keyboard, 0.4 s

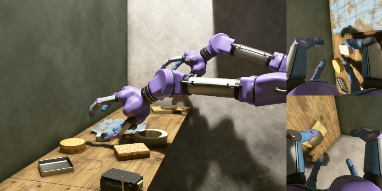R 156 170 1462, -66 62 43, 5 -53 85, 140, tips 0 -80 179, 79 0 179, 0 79 179, -80 0 179. L -129 271 1021, -78 55 32, 63 59 51, 95, tips 0 58 179, 57 0 179, 0 -57 179, -57 0 179. Camera 341, 0 17 98, 100 -1 0

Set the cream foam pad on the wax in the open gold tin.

L> a18 f15 w8
